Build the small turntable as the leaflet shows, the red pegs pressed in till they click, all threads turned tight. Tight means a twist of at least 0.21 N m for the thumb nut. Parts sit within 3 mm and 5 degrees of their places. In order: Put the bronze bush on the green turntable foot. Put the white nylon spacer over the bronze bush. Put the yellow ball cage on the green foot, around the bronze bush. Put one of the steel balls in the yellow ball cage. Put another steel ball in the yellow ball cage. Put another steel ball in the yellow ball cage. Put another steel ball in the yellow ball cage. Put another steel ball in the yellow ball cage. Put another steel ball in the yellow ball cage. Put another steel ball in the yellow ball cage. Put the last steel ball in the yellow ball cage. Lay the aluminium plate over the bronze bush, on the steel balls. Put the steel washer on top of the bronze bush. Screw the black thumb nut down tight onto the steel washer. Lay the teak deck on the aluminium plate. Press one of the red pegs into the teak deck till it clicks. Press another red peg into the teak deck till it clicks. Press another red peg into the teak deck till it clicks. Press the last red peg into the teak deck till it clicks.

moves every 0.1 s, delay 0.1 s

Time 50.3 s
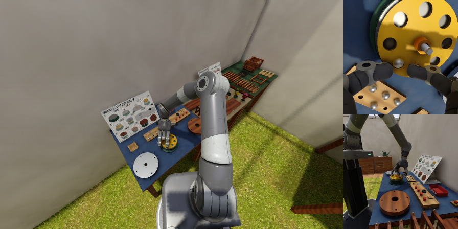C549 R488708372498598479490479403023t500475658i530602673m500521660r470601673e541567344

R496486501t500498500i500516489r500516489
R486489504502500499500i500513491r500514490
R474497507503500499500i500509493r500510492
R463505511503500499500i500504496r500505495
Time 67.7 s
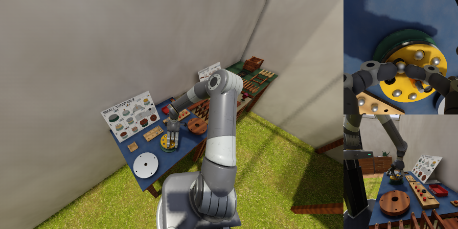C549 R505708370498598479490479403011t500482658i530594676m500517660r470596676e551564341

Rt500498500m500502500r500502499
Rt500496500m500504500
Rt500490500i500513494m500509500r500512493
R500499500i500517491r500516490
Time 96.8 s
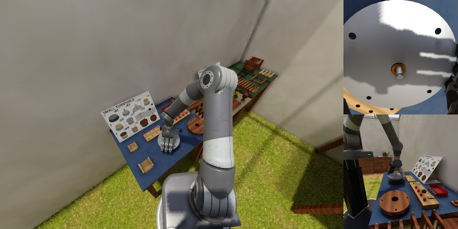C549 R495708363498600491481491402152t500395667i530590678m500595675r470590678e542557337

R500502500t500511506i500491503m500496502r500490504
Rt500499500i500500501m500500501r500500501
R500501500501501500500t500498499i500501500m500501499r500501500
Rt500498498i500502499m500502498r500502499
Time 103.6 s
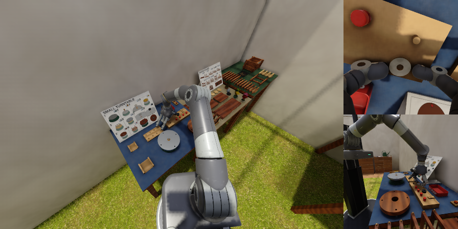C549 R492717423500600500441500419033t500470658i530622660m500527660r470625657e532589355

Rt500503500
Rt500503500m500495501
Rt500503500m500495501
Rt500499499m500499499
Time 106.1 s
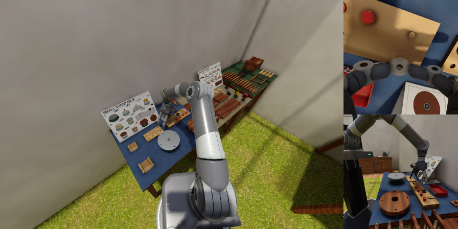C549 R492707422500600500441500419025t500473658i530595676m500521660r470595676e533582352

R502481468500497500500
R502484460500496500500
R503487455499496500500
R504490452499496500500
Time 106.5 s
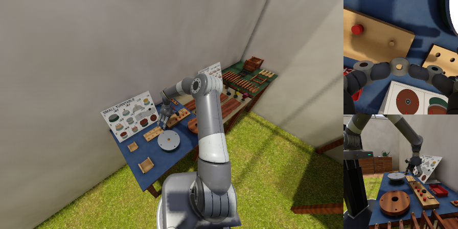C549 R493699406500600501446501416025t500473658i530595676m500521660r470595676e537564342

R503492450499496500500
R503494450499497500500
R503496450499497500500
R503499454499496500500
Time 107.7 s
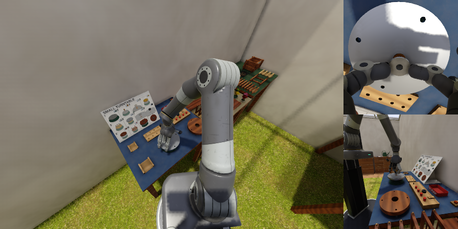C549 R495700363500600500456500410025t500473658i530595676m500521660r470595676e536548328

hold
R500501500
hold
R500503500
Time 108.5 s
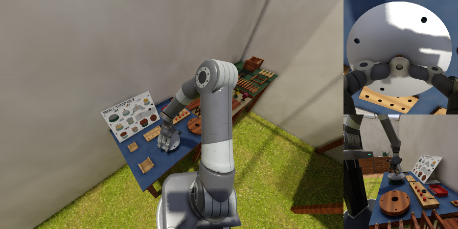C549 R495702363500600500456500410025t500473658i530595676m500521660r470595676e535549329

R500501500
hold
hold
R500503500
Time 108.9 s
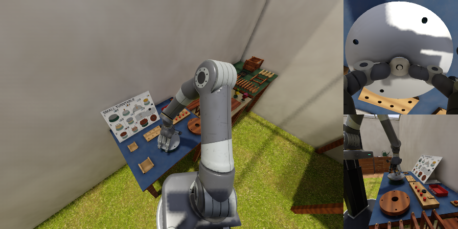C549 R495703363500600500456500410025t500473658i530595676m500521660r470595676e535549330

R500506500
R500508500
R500507500
hold
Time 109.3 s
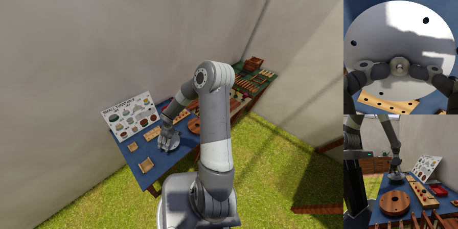C549 R495705363500600500456500410025t500473658i530595676m500521660r470595676e534551331

hold
R500500499
hold
Rt500503499m500495498
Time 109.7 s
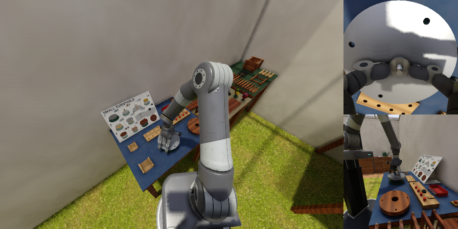C549 R495706363500600500456500410025t500473658i530595676m500521660r470595676e534551332

Rt500501500m500498500
Rt500499500m500501500
Rt500498500m500502500
Rt500496500m500504500
Rt500492500i500511494m500509500r500511494
Rt500494500i500520489m500508500r500517491
Ri500520488m500506500r500517490
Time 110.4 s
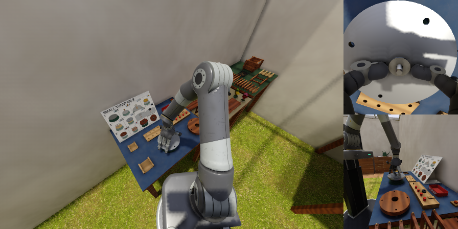C549 R495706363500600500456500410036t500468658i530600673m500527660r470600673e534551331

R500499500t500499500i500518488r500515490
R500493500i500512491r500513490
R500485500r500510492
R501477500i500503497r500507495
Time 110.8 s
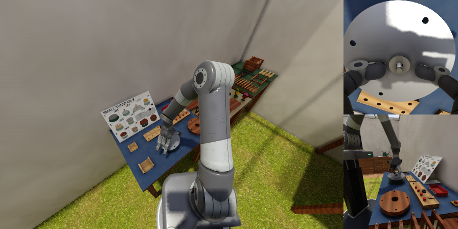C549 R495704363500600500456500410042t500466658i530622659m500531660r470619661e534551331

R500473500i500502498r500504497
R500475500
R500480500
R500488500
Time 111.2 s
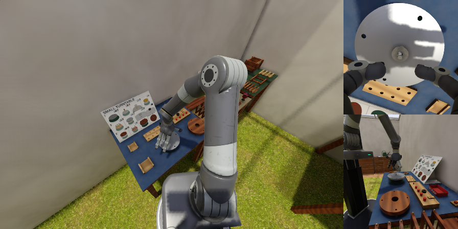C549 R495693363500600501456500410042t500466658i530624657m500531660r470625657e538545324

hold
hold
hold
hold
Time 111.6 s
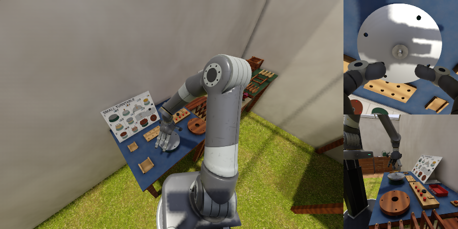C549 R495691363500600500456500410042t500466658i530624657m500531660r470625657e539543322

Rt500494507m500507507
Rt500478517m500525517
Rt500457519m500546518
Rt500451512m500549510
Rt500466503
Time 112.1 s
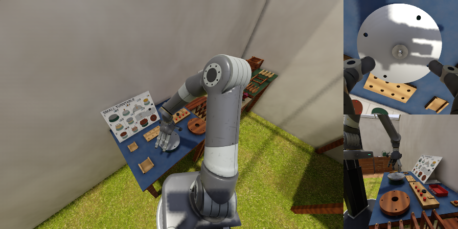C549 R495691363500600500456500410106t500437677i530624657m500567679r470625657e539543322

Rt500481498m500515498
Rt500491497
hold
R501499501t500501499m500496500
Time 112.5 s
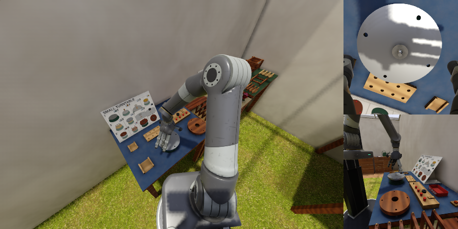C549 R495691363500600500456500410152t500410677i530624657m500590678r470625657e539543322

R502495506t500511500m500488500
R504491514500501500500t500511500m500488500
R507492526t500510499m500489499
R511495536500501500500t500508499m500489499
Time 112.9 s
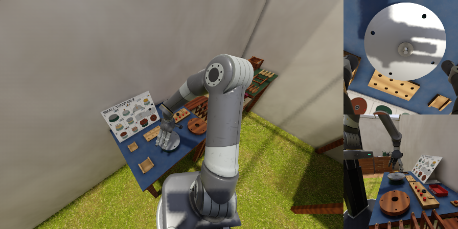C549 R496688368500600500455500411135t500419677i530624657m500578678r470625657e540543322

R513499544500501500500t500507500m500488500
R514502548500502500500t500506500m500487500
R514504548500502500500t500507500m500487501
R514506548t500507499m500488500
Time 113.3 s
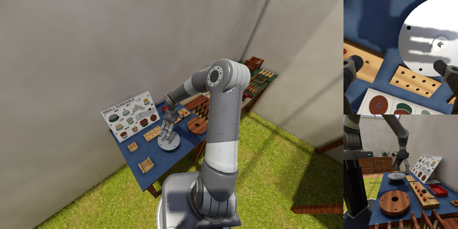C549 R502688387500600499453499412113t500427676i530624657m500563678r470625657e544549329

R514507549501502500500t500508499m500488500
R514508549t500509500m500488500
R513510548501502500500t500509500m500488500
R513512547t500510500m500488500
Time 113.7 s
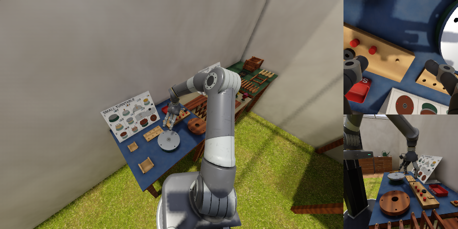C549 R508692409500600499451499413090t500436676i530624657m500549678r470625657e547561339

R513514547501501500500t500510500m500488500
R513515546501501500500t500510500m500488500
R512517542501502500500t500510500m500495500
R510519536t500511500m500495500
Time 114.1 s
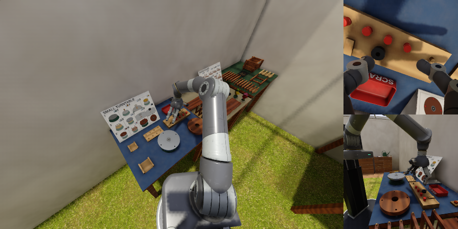C549 R514698429499600499450499414065t500446676i530624657m500535678r470625657e546577349

R507520525502501499500t500512500
R503517515t500512500
R501510506t500512500
Rt500502499i500499501m500496499r500499501
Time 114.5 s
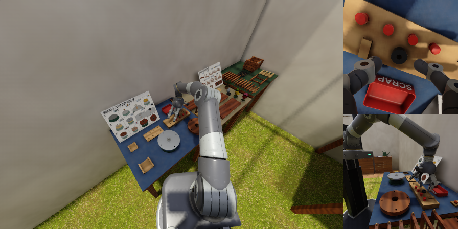C549 R517706439500600499448500414049t500459676i530624657m500532678r470625657e544591355

Rt500503500i500501500m500500499r500500499
Rt500502500i500499500m500498500r500499500
R500501500t500503500i500500499m500502500r500501499
R500507500t500501500i500499500m500498500r500501500
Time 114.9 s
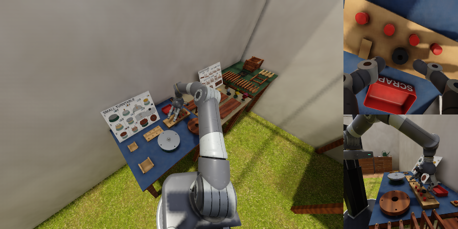C549 R517706439500600500448500414043t500463676i530623659m500530678r470623657e544591355

R500513500t500502500i500503497m500501500r500501500
R500515500t500502500i500503497
R500512500i500503497
R500507500
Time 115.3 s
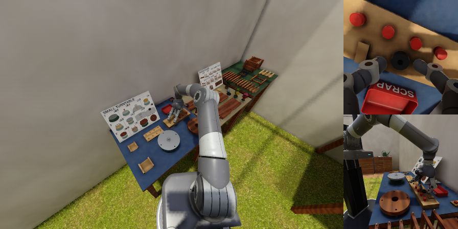C549 R517711439500600500448500414042t500465676i530619662m500531678r470625657e544594356

Ri500506495
Ri500507494
Rm500501500
Rt500504500m500497500
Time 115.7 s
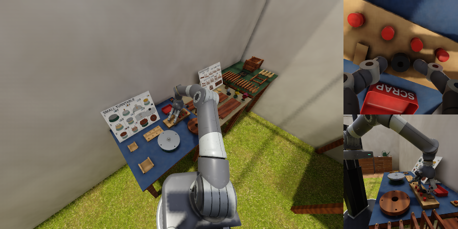C549 R517712439500600500448500414041t500466676i530623659m500531678r470625657e544595357

Rt500505500m500496500
hold
Rt500505500m500496500
R499501499t500505500m500496500
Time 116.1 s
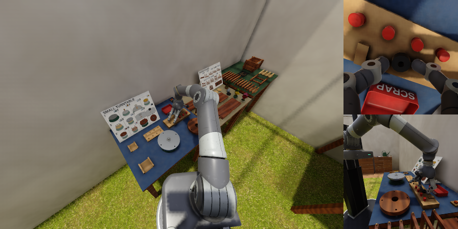C549 R517712439500600501448501414035t500469676i530625657m500528678r470625657e544595357

hold
Rt500505500m500496500
Rt500505500m500496500
Rt500503499m500496499
Rt500509497i500497503m500486495r500496503
Rt500515494i500493506m500477491r500492506
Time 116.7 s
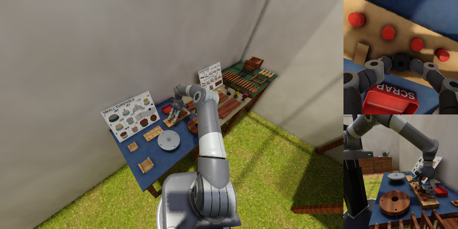C549 R517712439500600501448501414028t500473676i530625657m500524678r470625657e543595356

Rt500517494i500491508m500475490r500492506
R500500499t500517494i500492506r500492506
R500494499i500492506r500492506
R499487497i500493505r500492505
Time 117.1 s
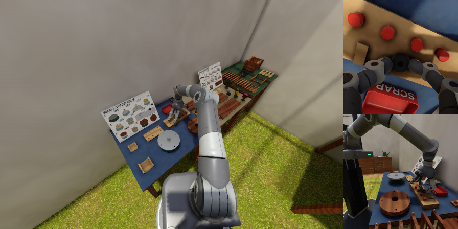C549 R517712439500600501448501414025t500474675i530616665m500523677r470616664e544595356

R497480489500497500500r500492505
R494478479500494500500r500492505
R492477469499490500500i500501499r500492505
R490479461499486500500r500492505
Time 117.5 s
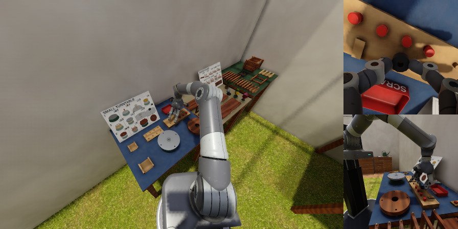C549 R515705434500600501452501412025t500475675i530606671m500523677r470606670e545586353

R488481457499485500500r500492504
R487483455499485500500
R486486454499485501500
R487488453499485500500r500497501
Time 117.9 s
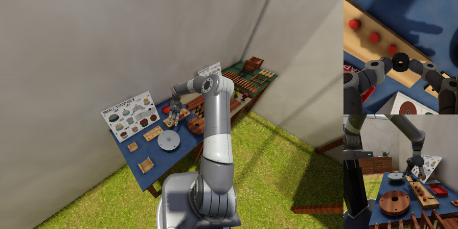C549 R509696413500600501476501403025t500475675i530603673m500523677r470597675e548565342

R487489452499485500500
R487490452499485500500
R487492453499485500500
R487494453499485500500
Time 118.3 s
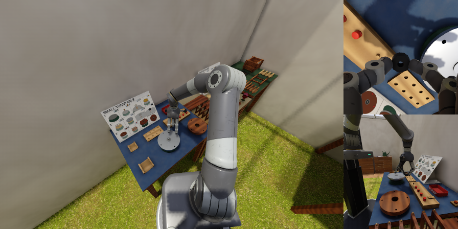C549 R504691395500600501496501400025t500475675i530603674m500523677r470594676e548556335

R487497452499485500500
R486500453499486500500
R488504459499487500500
R490508467499489500500
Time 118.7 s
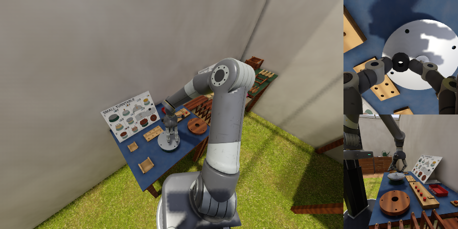C549 R499690374500600501519501402025t500475675i530603674m500523677r470594676e546548327

R494512479499494500500
R498514490
R499509496
R500503499
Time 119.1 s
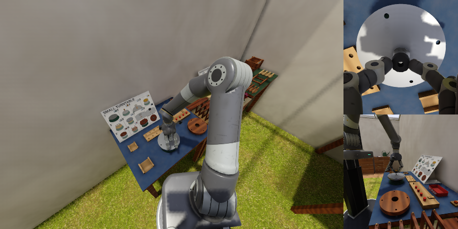C549 R496695363500600501529501404025t500475675i530603674m500523677r470594676e544547327

hold
hold
hold
R499501500
R499503500
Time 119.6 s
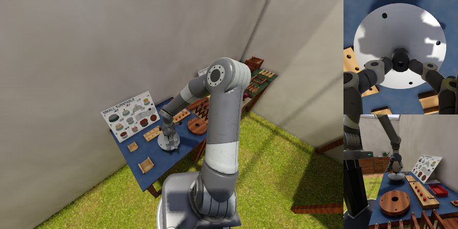C549 R496696363500600500529500404025t500475675i530603674m500523677r470594676e543548327

R500504500
R500505500
R500505500
R500505500
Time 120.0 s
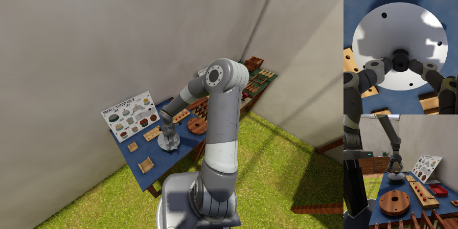C549 R495697363500600500529500404025t500475675i530603674m500523677r470594676e543549329

R500505500
hold
hold
R500501500500522500500
